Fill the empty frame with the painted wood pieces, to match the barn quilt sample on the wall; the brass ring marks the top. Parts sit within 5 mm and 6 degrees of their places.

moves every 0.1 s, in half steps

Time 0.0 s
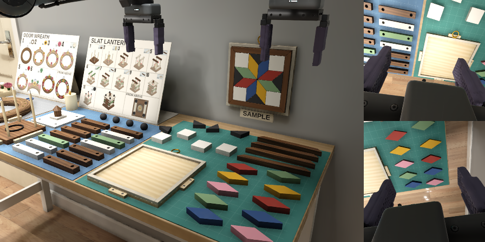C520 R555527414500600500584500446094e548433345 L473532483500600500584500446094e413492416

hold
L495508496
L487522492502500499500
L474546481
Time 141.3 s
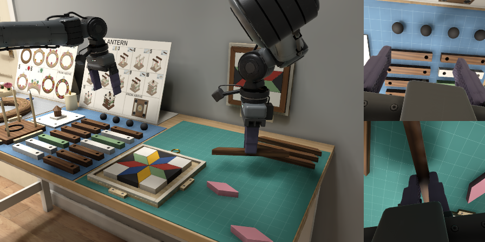C520 R540587433500600500498500400016e530497361 L434570520510599513579500438094e364516450

R399496470500430500500
R399502470500430500500
R398508467502430501500
R398512467500430503500
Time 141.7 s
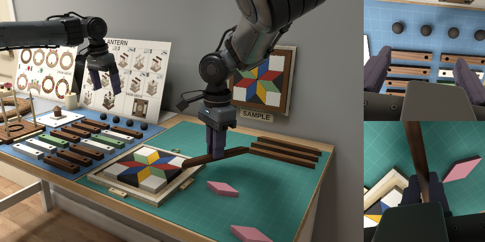C520 R517587426500600500551500414016e529491353 L434570520510599513579500438094e364516450

R406514470500436500500
R415516474500442500500e514488498
R439512479500458500500
R471506489500476500500
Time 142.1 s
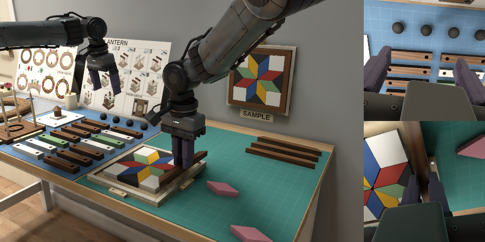C520 R499590420500600500582499442016e531489352 L434571520510599513579500438094e364516451

R488504496
R496502499500498500500
hold
hold
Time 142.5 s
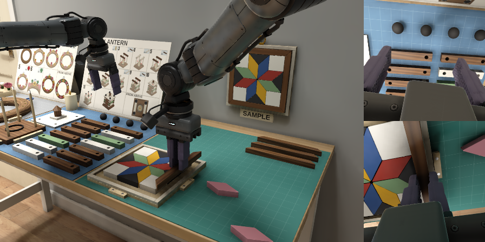C520 R498591419500600500584500446016e531489352 L434570520510599513579500438094e364516451

hold
hold
R500506500
R499514502
R499518502
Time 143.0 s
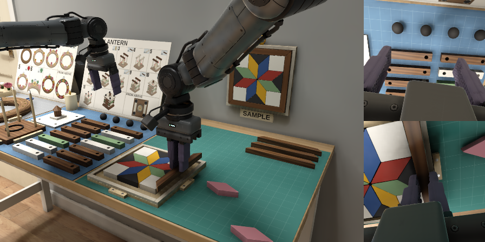C520 R498592419500600500584499446016e531490353 L434571520510599513579500438094e364516450

R499516502502498501500
R499510502
R499504502500500500500
hold
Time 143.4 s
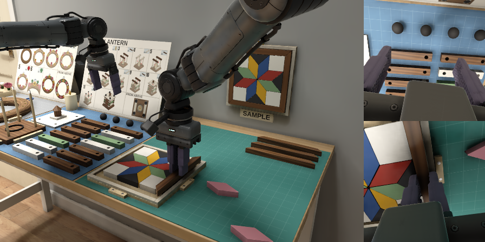C520 R497595420500600500584500447016e530490353 L434570520510599513579500438094e364516450

R499500502
R499502502
hold
R500506500
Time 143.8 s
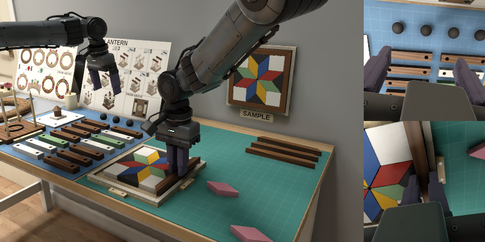C520 R497595420500600500584500446016e530491353 L434570520510599513579500438094e364516450

R500508500
R498506499
hold
hold
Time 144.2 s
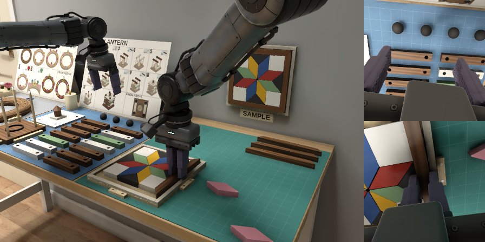C520 R497596420500600500584500446016e530491354 L434570520510599513579500438094e364516450

hold
R500500500500500500510
R500500500500500500508
hold
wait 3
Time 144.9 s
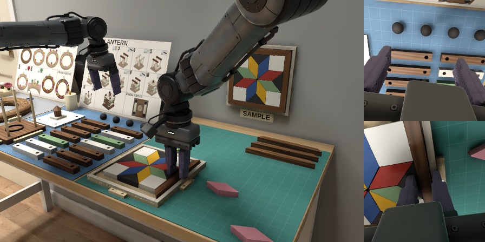C520 R497596420500600500584500446024e530491354 L434570520510599513579500438094e364516450

R500494500
R500486500
R506476502500502500500
R514466508500508500500
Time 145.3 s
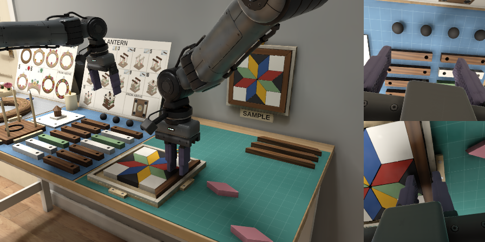C520 R497593420500600500584500446024e530490353 L434571520510599513579500438094e364516450

R535460523500520500524
R563462540500536500500
R588470553500548500500e484532526
R603478559499556502500e494542547
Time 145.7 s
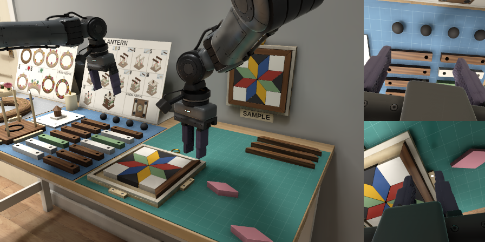C520 R510585428500600501568501427038e528493354 L434571520510599513579500438094e364516450

R608486562497560500500e500544562
R607490564498560499500e519532570
R607494566500560500500e528524574
R609496565500558500500
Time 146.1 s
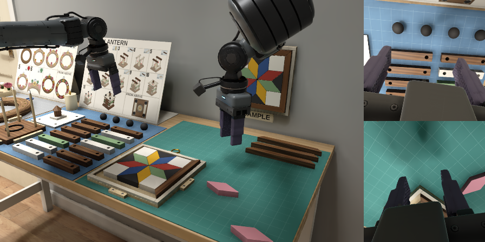C520 R535582442500600500528500404048e531501369 L434570520510599513579500438094e364516451

R607502564500558500500
R607506564500560500500
R605508562498560499500
R607512564498558499500
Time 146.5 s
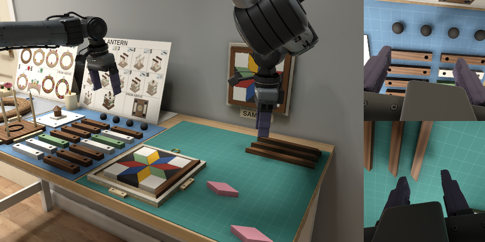C520 R558584456499600500482500402048e536504387 L434570520510599513579500438094e364516451

R604514561501556498500
R594514554501552498500
R571514541500540497500
R543508526500522497500
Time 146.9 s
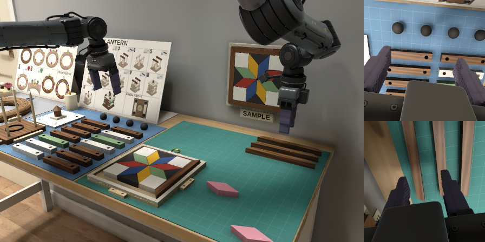C520 R579587468499600500446500416048e541502405 L434570521510599513579500438094e364516451

R520504509501510498500
Re495504504
hold
hold
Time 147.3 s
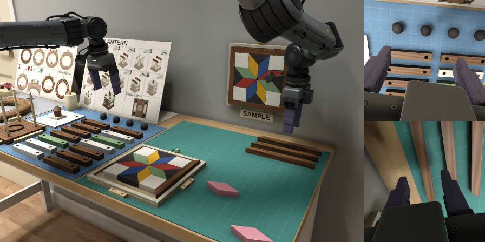C520 R581587469500600501442500418048e541501407 L434571520510599513579500438094e364516451

hold
R500516500498500499484
R500532500
R499544502
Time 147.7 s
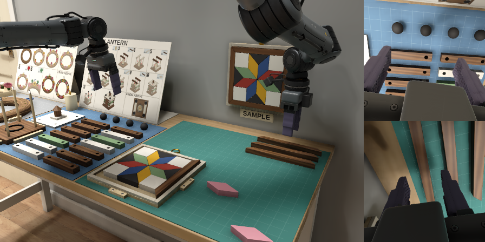C520 R581591470500600500442500418047e541502408 L434571520510599513579500438094e364516451

R500548500
R500538500
R500524500
hold
